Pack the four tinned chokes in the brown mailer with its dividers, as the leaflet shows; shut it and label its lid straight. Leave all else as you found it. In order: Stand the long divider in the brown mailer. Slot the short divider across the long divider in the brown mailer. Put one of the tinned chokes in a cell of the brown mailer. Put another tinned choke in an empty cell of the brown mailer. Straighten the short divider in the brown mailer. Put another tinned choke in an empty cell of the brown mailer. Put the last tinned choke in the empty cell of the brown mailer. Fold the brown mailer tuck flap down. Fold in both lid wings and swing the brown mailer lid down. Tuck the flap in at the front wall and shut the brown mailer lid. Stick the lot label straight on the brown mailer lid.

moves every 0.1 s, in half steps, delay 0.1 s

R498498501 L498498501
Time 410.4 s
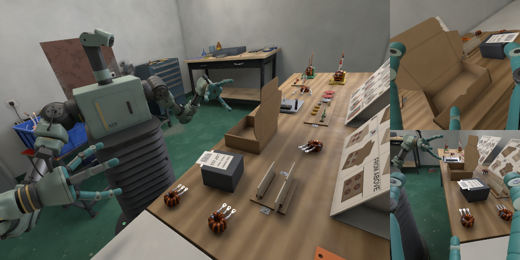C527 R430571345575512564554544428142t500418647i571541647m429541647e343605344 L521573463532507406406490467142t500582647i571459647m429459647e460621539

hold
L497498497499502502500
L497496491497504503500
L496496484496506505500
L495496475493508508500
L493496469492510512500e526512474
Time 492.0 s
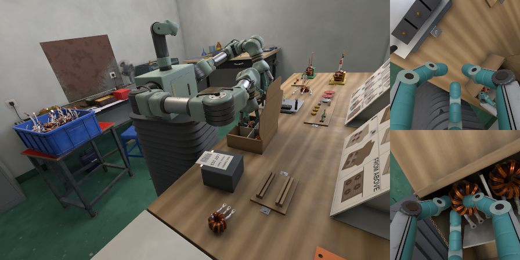C527 R549609455504597522494522403016t500486645i516510646m487508646e509555383 L581581494515593467554465424025t500520647i518490646m482490647e558533581

Rt502509496
Rt502509496
Rt502509495
Rt502509495
Rt500495500i498499499m499502499
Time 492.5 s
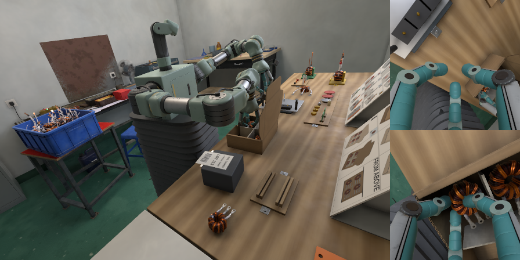C527 R549609455504597522494522403016t500486645i516510646m487508646e509556383 L581581494515593467554465424025t500520647i518490646m482490647e558533581

Rt500492500i499500500m496502499
Rt500492500m496503499
Rt500496501i499500500m496503499
R496498499t500502501m495503501
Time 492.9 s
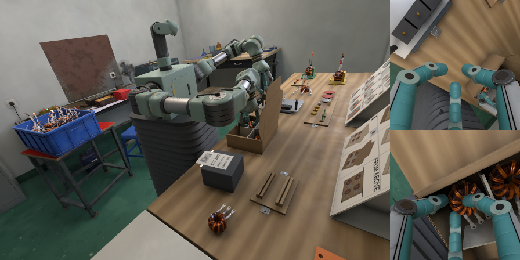C527 R549609455504597522494522403024t500478645i516510646m483511645e509555383 L581581494515593467554465424025t500520647i518490646m482490647e558533581

Rt500504500m495503501
Rm496501503
Rm499499502
Rm502496501
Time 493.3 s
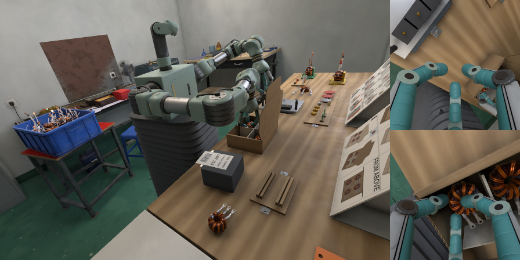C527 R549609455504597522494522403025t500481646i515510646m480514647e509555383 L581581494515593467554465424025t500520647i518490646m482490647e558533581

Rm504494500
Rm506493498
Rm505494497
Rt500501500m502498498
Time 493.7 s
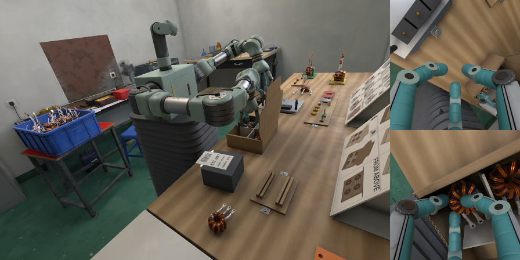C527 R549609455504597522494522403021t500481646i515509646m484508647e508555383 L581581494515593467554465424025t500520647i518490646m482490647e558533581

Rt500502500m499502499
Rt500503500m497505499
Rt500503499m498507499
R498492499m497507500
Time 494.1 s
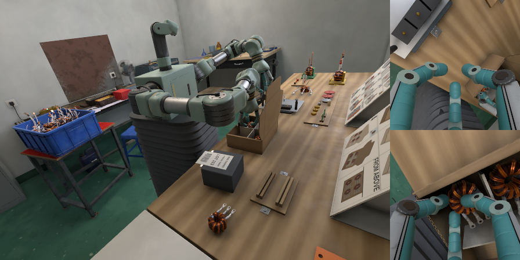C527 R549609455504597522494522403021t500483646i515510646m483512645e509555383 L581581494515593467554465424025t500520647i518490646m482490647e558533581

R498484499t500502498m496505501
R498478499
R498474499t500497501m501495501
R498480499
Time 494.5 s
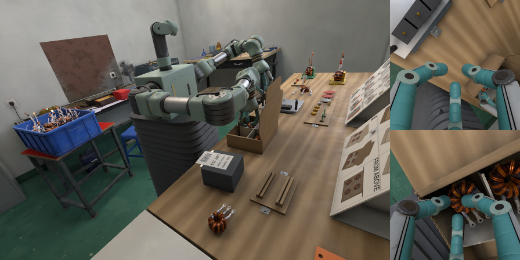C527 R549607455504597522494522403024t500484644i515510646m480516646e509554383 L581581494515593467554465424025t500520647i518490646m482490647e558533581

hold
Rt500498501m501498500
hold
hold
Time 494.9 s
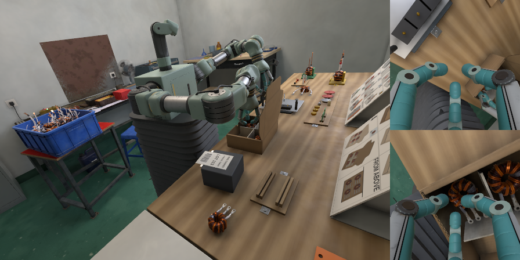C527 R549605455504597522494522403024t500480647i515510646m482511646e509553383 L581581494515593467554465424025t500520647i518490646m482490647e558533581

R496470499t500499500
R495444496500502500500
R492424491498504499500
R484424476496504499500
R466440446492504498500
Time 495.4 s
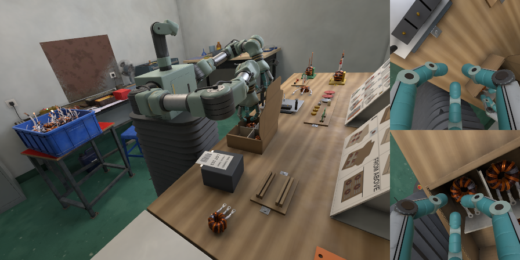C527 R549598454505598522493522403024t500479647i515510646m482511646e508547382 L581581494515593467554465424025t500520647i518490646m482490647e558533581

R447460411489506497500
R432476384487506496500
R424486371489506497500e409484406
R421490366489506497500e399490405
